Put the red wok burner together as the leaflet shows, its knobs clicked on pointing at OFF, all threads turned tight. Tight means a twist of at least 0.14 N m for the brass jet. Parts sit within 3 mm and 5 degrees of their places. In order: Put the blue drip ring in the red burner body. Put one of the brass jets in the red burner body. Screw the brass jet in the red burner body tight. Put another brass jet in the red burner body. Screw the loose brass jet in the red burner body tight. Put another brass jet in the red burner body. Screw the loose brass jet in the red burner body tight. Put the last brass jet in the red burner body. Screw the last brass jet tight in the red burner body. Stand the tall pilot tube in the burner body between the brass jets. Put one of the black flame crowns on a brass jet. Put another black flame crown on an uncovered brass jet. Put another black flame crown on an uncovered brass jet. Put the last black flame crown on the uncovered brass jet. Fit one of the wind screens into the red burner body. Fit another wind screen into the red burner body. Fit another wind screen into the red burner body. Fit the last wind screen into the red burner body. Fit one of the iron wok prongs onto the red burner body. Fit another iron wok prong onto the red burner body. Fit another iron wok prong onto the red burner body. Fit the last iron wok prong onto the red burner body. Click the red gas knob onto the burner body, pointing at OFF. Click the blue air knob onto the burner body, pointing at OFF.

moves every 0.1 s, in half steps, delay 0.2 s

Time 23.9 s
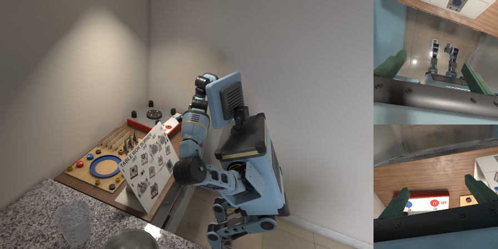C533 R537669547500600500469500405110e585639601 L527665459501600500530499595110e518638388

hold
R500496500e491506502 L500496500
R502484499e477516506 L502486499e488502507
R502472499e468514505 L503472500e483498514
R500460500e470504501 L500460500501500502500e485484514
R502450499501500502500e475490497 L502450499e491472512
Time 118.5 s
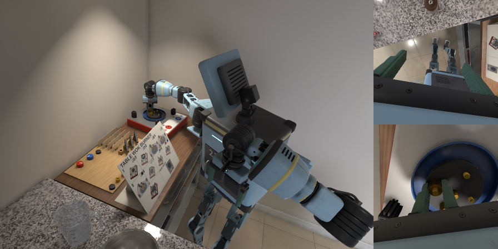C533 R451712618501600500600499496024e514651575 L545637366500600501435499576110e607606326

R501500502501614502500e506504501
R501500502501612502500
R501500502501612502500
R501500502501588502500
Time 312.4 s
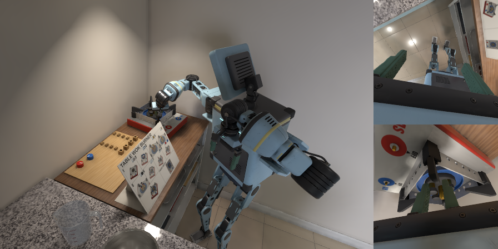C533 R470692581485587548404500470026e527641614 L550637406500600501445499584110e606606359

R464478592475482490500e558508518
R458492608471478488500e545506512
R457496612470476486500e524504506
R458494610471476485500e493504498
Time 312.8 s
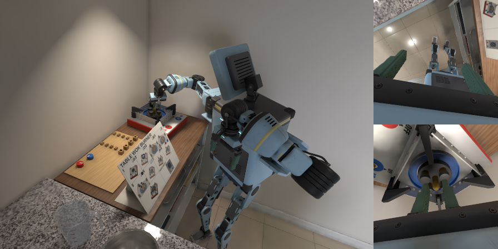C533 R463687600487595529409501458026e538642617 L550637406500600501445499584110e606606359

R462494599477478486500e472502492
R465496588480480486500e454500487
R472504577481482487500e449500484
R477516565485486489500
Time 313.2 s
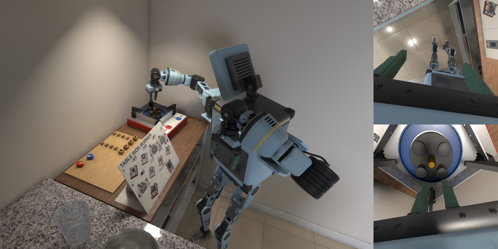C533 R455686622495600508417500444026e533642615 L550637406500600501445499584110e606606359

R484518540492490491500
R493508514
hold
hold
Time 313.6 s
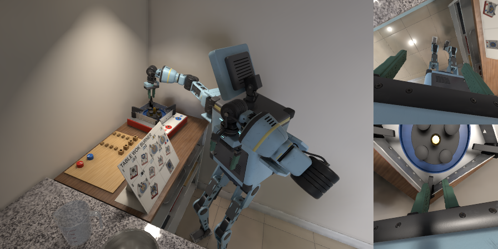C533 R451688631501600499422500438026e525642612 L550637406500600501445499584110e606606359

R500500500
hold
B504502506
B511506521
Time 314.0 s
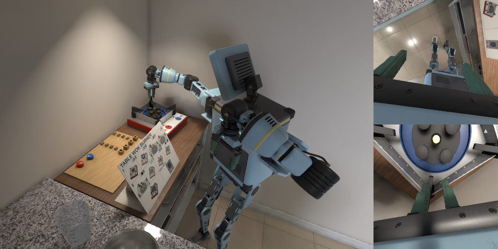C533 R452688631500600500422500438026e525642612 L550637406500600501445499584110e606606359

B520511538
B528515552
B534518561
B534519563
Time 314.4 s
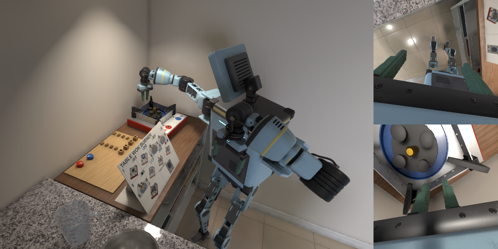C533 R433688609500600499428500430026e508642597 L555637395500600501437499578110e615606352

B531517557
B525514546
B517509532
B508504515
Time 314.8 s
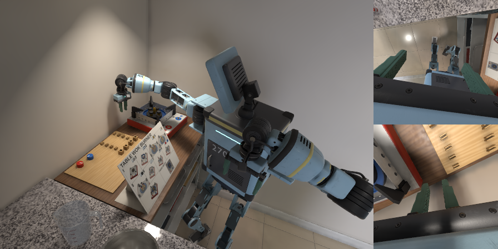C533 R407688563501600500442501419026e483642566 L564637373500600502424499565110e630606344

B506502511
B513502522
B524504541
B533507555
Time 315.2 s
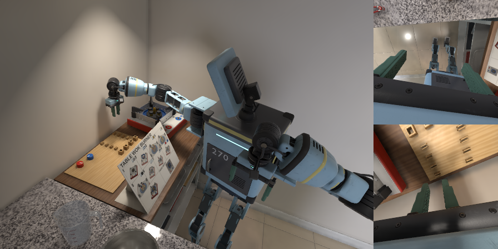C533 R401688551500600499446500416026e476642555 L568637370499600501421499561110e635606342

B538509562
B538509561
B534507555
B526505543
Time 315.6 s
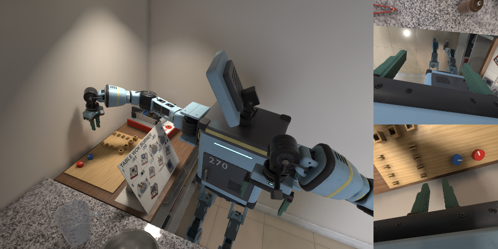C533 R380688500501600500462501407026e454642520 L577638352500600501411499546110e649606338

B515503527
hold
hold
hold
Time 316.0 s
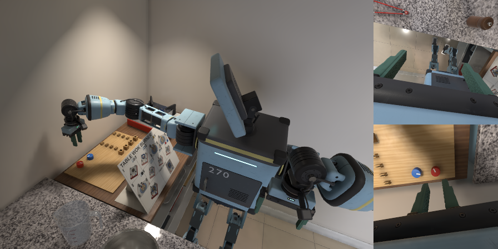C533 R374688474501600501471501404026e445642501 L583638344499600502407499538110e656606338

hold
hold
hold
hold
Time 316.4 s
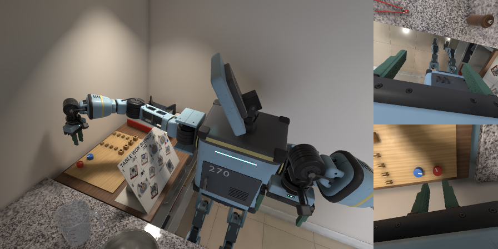C533 R374688476501600500470500405026e446642502 L583637346499600501408499538110e656606338

hold
R493542505500500500525
R485584506
R479606508
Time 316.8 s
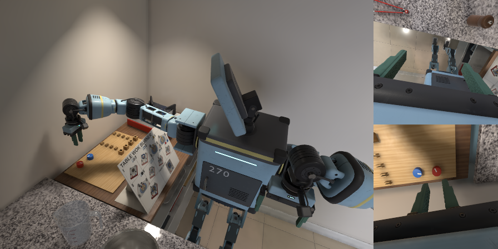C533 R374692476501600500470500404033e445642501 L583637346499600501408499538110e656606338

R477608511
R481598510500502502500
R487576508
R493542505
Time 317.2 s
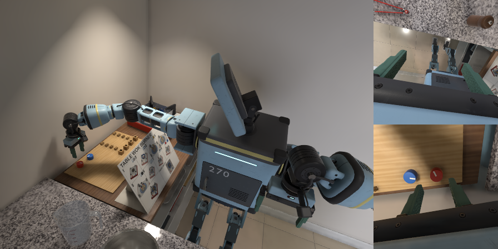C533 R369714478501600500470501405051e442644496 L583637346499600501408499538110e656606338

hold
R500500500
hold
hold
hold
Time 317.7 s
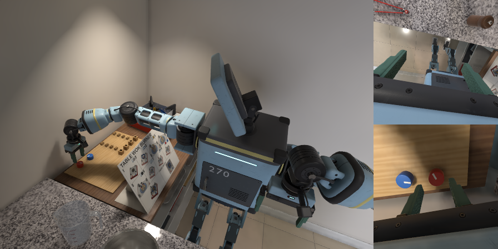C533 R368720479500600500470500405051e441645493 L583637346499600501408499538110e656606338

R500518500
R500536498
R498540498
R498536498
R500532500
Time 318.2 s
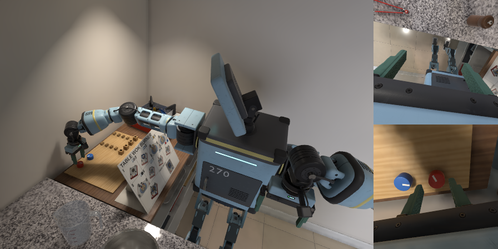C533 R368725479500600500470500405051e440646491 L583637346499600501408499538110e656606338

R500526500
R500514500
R500504500
hold
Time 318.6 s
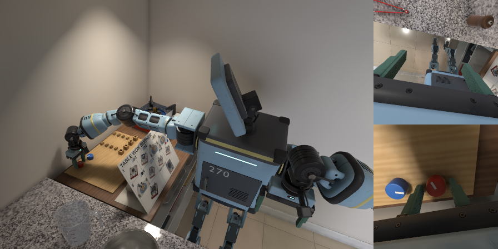C533 R368731479500600500469500405051e438647488 L583637346499600501408499538110e656606338

hold
hold
hold
R500502500
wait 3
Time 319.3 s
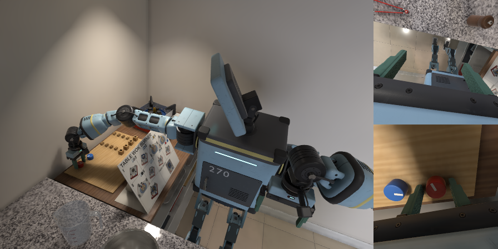C533 R368732479500600500469500405051e438647488 L583637346499600501408499538110e656606338

R502500500500498500460
R502500500500498500460
R500500500498500500460
hold
hold
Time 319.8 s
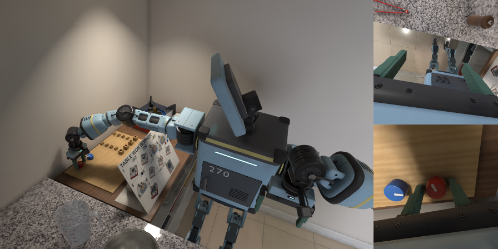C533 R368732479500600500470500405051e439647488 L583637346499600501408499538110e656606338

hold
R500500500502500500460
hold
R506484499500512500500
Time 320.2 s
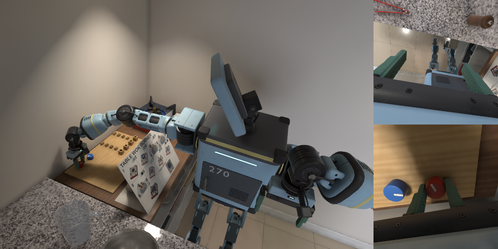C533 R368732479500600500470500405036e439647488 L583637346499600501408499538110e656606338

R514454500498532500500
R527436505498554500500
R539442506500572500500
R547452507500584500500
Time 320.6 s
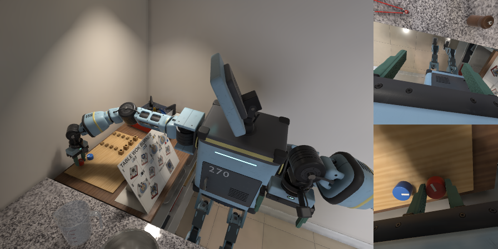C533 R371723479500600499449499414036e442644496 L583637346499600501408499538110e656606338

R553456504500590500500e541478558
R555458506498592498500e540480554
R555458506498592498500e542476548
R557458508500592498500e541474544
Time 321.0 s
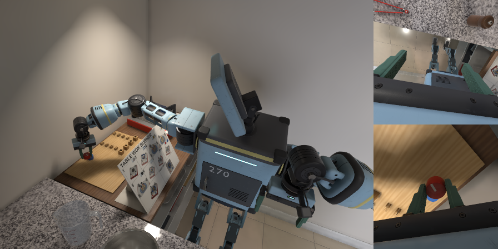C533 R383713480499600500407499463036e451639509 L583637346500600501408499538110e656606338

R557460506500592498500e541474538
R555458506498592500500e540474536
R555460506500594500500e542474533
R555458508500594498500e542472529
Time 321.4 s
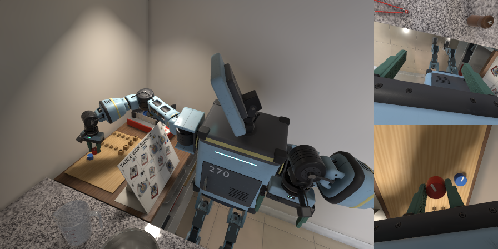C533 R395704481499600500405499531036e460633518 L583637346499600501408499538110e656606338

R557458508500592498500e543472527
R557458506500592500500e545470525
R555458506498592500500e545468521
R553468506498586498500e544472519
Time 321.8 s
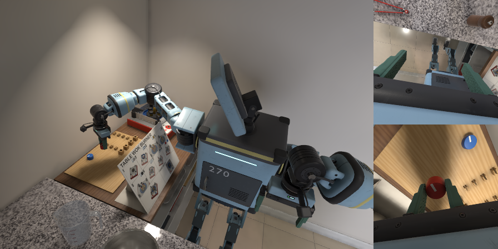C533 R407694483499600501448499585036e470627524 L583637346499600501408499538110e656606338

R553484506500574498500e540478516
R541496505500552498500
R520500502500526500500
hold
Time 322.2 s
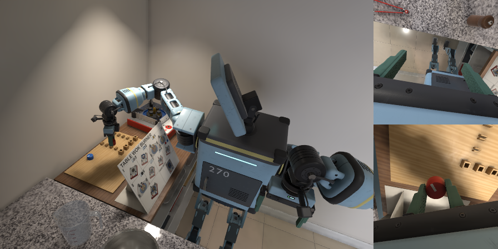C533 R418690484500600501499499600036e479622528 L583637346499600501408499538110e656606338

hold
hold
hold
hold
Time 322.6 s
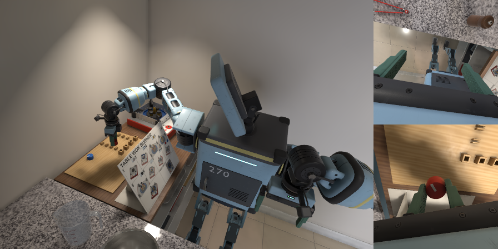C533 R419690484500600501503499600036e479621528 L583637346499600501408499538110e656606338

R498500500
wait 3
B500500498
B500500490
B500500478
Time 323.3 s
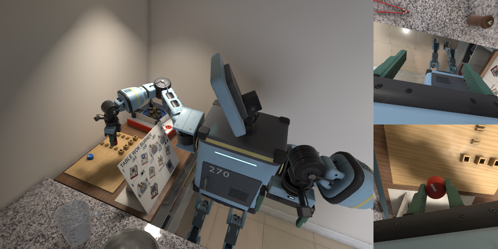C533 R419690484500600501503499600036e480621528 L583637346499600501408499538110e656606338

B500500466
B500500456
B500500446
B500500438
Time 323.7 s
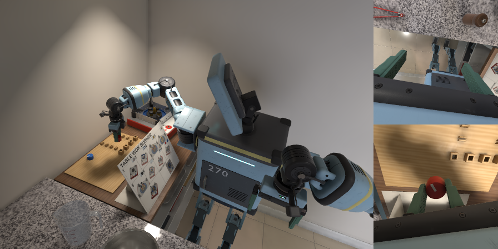C533 R424690499500600501512499599036e489621537 L574637345499600501412499547110e646606330

B500501432
B500501427
B500500424
B500500424
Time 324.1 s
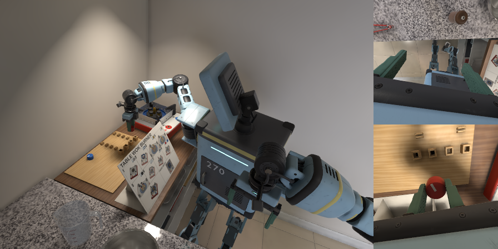C533 R440690529500600501532499595036e511621553 L556637348500600501423499564110e623606318

B500500425
B500500428
B500500434
B500500440
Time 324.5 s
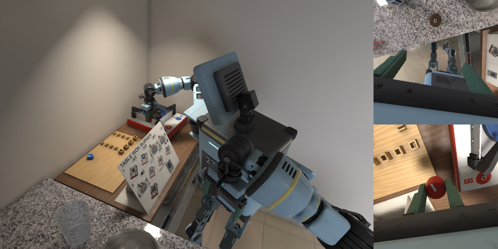C533 R465690557500600501553499585036e540621564 L536637354500600501440499580110e595606311

B500500448
B500501458
B500501469
B500500481
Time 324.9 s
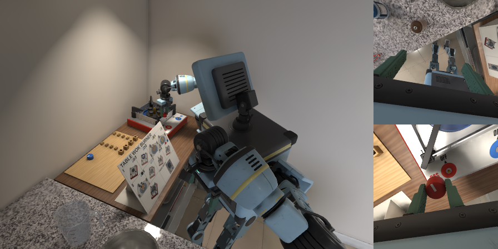C533 R486690573500600501566499575036e561621568 L523637362500600501453499589110e574606309

B500500492
hold
hold
hold
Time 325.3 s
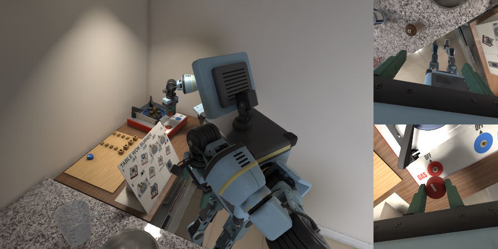C533 R491690576500600501569499573036e566621569 L521637364500600501457499590110e570606309

hold
hold
R500524500
R500548500
R500562500
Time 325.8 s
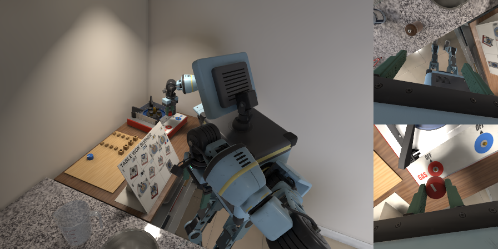C533 R491691576500600501569499573036e565622569 L521637364500600501457499590110e570606309

R500564503e491520508
R500558503e491522508
R501546501
R500524500
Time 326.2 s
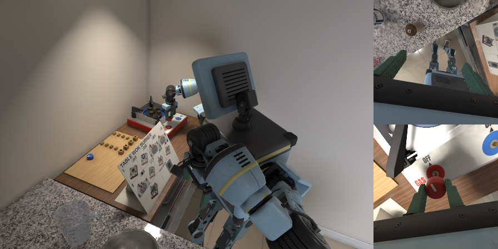C533 R491704576500600501569499573036e563626570 L521637364500600501457499590110e570606309

hold
R501500499
hold
R500502500
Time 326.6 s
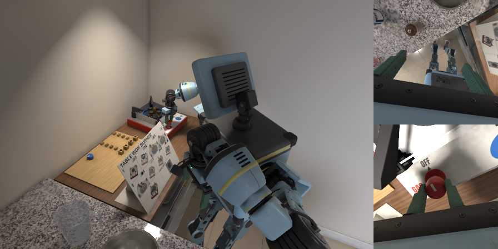C533 R491709577500600501569499573036e562626571 L521637364500600501457499590110e570606309

R500508500
R500516497499500499500
R500520497
R501520499
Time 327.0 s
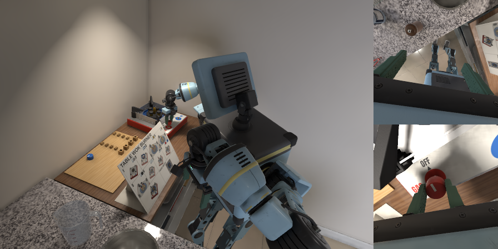C533 R491710576500600501569499573036e561627571 L521637364500600501457499590110e570606309

R501518499
R500516500
R500514500
R500514500
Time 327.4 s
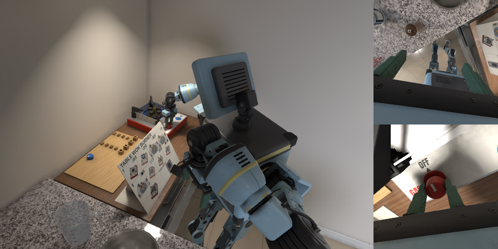C533 R491714576501600500569499573036e560628571 L521637364500600501457499590110e570606309

R500510500
hold
hold
hold
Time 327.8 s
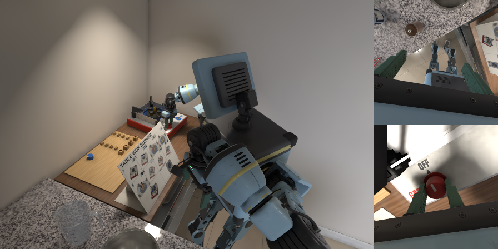C533 R491716576501600500569499573036e559628572 L521637363500600501457499590110e570606309

hold
R500512500
R500516500
R500520500e500512503
R500524500
hold
